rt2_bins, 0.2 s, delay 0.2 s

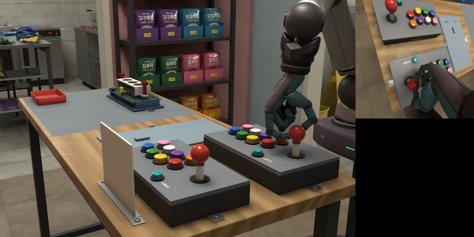R 493 263 87, -36 36 -86, 61 -61 -51, 13, tips 8 27 106, 20 66 108, 6 45 63, -10 43 56, -22 42 51. Camera 1038 923 363, -36 -89 -28, -92 38 -1

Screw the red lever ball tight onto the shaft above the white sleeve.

0 128 128 128 128 127 128 175 130 121 129 126 137 128 128 127 131 128 128 130 129 127 129
